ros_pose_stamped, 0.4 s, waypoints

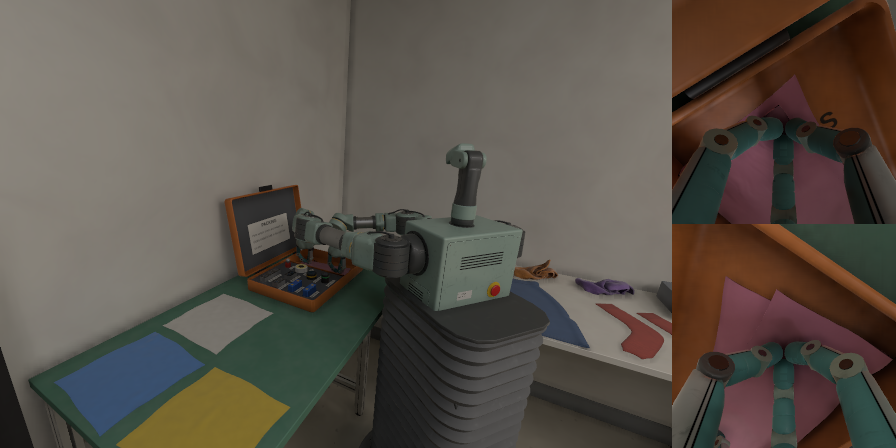R 562 153 24, 16 -9 -98, -63 76 -17, 4, tips 0 -10 146, 9 5 147, -8 5 146. L 710 256 24, 22 -13 -97, 62 -75 24, 4, tips 0 10 147, 9 -5 147, -8 -5 147. Base. Camera -626 653 622, 89 -36 -28, -36 -93 4
right_pose: {position: {x: 0.5616, y: 0.1530, z: 0.0238}, orientation: {x: -0.341, y: 0.936, z: -0.070, w: 0.061}}
right_gripper: {position: 0.0037}
right_thumb: {thumb_x: 0.0000, thumb_y: -0.0101, thumb_z: 0.1464}
right_index: {index_x: 0.0086, index_y: 0.0048, index_z: 0.1467}
right_middle: {middle_x: -0.0084, middle_y: 0.0047, middle_z: 0.1462}
left_pose: {position: {x: 0.7105, y: 0.2563, z: 0.0241}, orientation: {x: 0.931, y: 0.341, z: 0.082, w: 0.101}}
left_gripper: {position: 0.0043}
left_thumb: {thumb_x: 0.0000, thumb_y: 0.0103, thumb_z: 0.1465}
left_index: {index_x: 0.0089, index_y: -0.0047, index_z: 0.1466}
left_middle: {middle_x: -0.0084, middle_y: -0.0054, middle_z: 0.1469}
base: {forward: 0.0000, left: 0.0000, turn_left: 0.000}

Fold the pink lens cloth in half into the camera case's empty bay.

right_pose: {position: {x: 0.5599, y: 0.1510, z: 0.0326}, orientation: {x: -0.341, y: 0.936, z: -0.070, w: 0.061}}
right_gripper: {position: 0.0038}
right_thumb: {thumb_x: 0.0000, thumb_y: -0.0102, thumb_z: 0.1465}
right_index: {index_x: 0.0091, index_y: 0.0049, index_z: 0.1470}
right_middle: {middle_x: -0.0086, middle_y: 0.0047, middle_z: 0.1463}
left_pose: {position: {x: 0.7090, y: 0.2547, z: 0.0320}, orientation: {x: 0.931, y: 0.342, z: 0.082, w: 0.100}}
left_gripper: {position: 0.0061}
left_thumb: {thumb_x: 0.0000, thumb_y: 0.0095, thumb_z: 0.1472}
left_index: {index_x: 0.0091, index_y: -0.0057, index_z: 0.1467}
left_middle: {middle_x: -0.0097, middle_y: -0.0065, middle_z: 0.1469}
base: {forward: 0.0000, left: -0.0002, turn_left: 0.000}
